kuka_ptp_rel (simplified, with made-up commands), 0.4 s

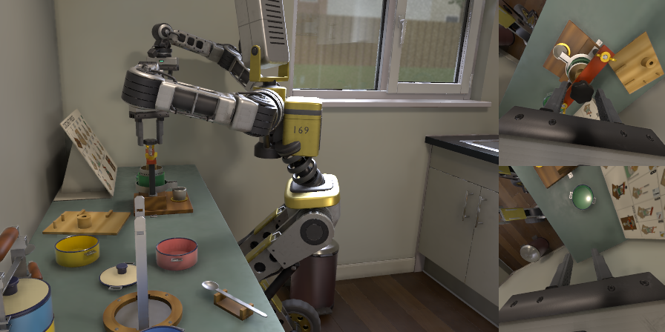R joints 128 39 -103 82 -63 105 -54, 459 -220 343, 0 0 -100, 99 13 0, 36. L joints 106 33 -89 107 -75 95 -148, 394 95 211, 0 0 -100, 68 73 0, 52. Torso joints 240. Base. Camera -85 1312 465, 13 -96 -25, -99 -14 3

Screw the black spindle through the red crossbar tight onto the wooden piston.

L: PTP_REL {A1 0.12, A2 -0.13, A3 -0.22, A4 -0.25, A5 0.06, A6 -0.12, A7 3.03}
L: GRIP(52.2)
